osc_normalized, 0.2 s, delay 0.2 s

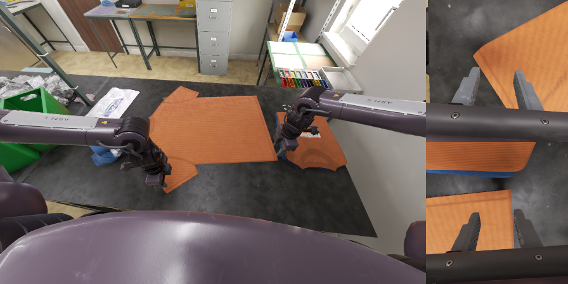R 493 -258 71, -1 0 -100, -99 -14 1, 44. L 303 223 72, 0 0 -100, 99 14 0, 44. Base. Head 6 56. Camera 126 7 642, 55 6 -83, 10 -99 0

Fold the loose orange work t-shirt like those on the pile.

[0.018, 0.007, -0.060, 0.000, 0.000, 0.000, 0.20, -0.001, -0.001, -0.059, 0.000, 0.000, 0.000, 0.19, 0.000, 0.000, 0.000, 0.000, 0.000]
